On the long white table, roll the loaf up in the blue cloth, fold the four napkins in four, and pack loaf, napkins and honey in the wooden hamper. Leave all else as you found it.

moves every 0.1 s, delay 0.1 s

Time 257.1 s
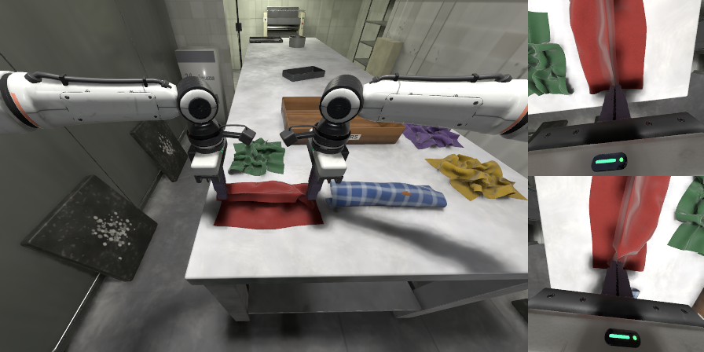C546 R535602329501600504498496600002e602528295 L474603330500600503502503400002e408525294 E500545

R501512491 L500510491498501500500
R500513492499500500500 L500511493
R500512494e500501500 L501511494
R500507497
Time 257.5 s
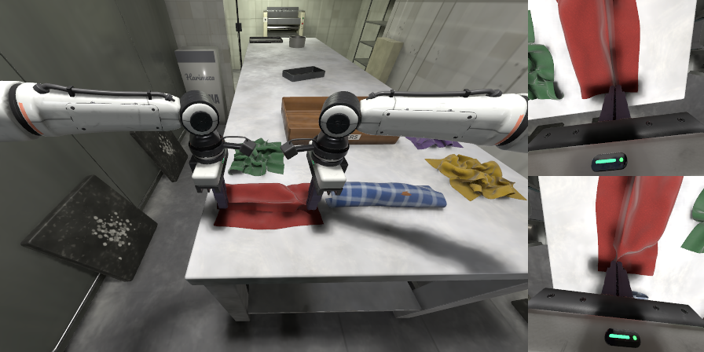C546 R535608325501600501498499600002e603531294 L475608326500600500502500400002e408527294 E500545

L500502499
hold
hold
hold
hold
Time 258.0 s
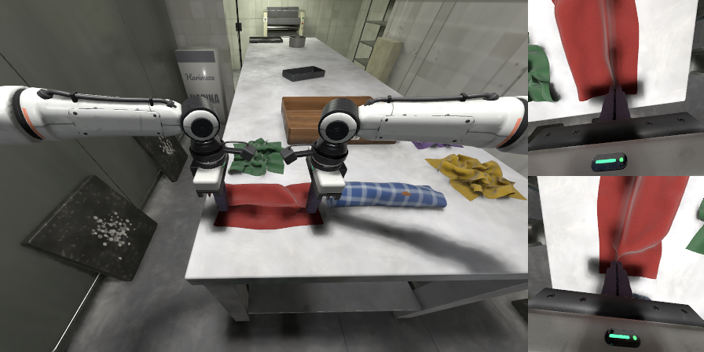C546 R535609324501600501498499600002e603531294 L475609325500600500502500400002e408528294 E500545

R500501500 L500501501
L499501503
R501502500499501500500 L499501504
L500501504500499500500
R500501501 L500501504
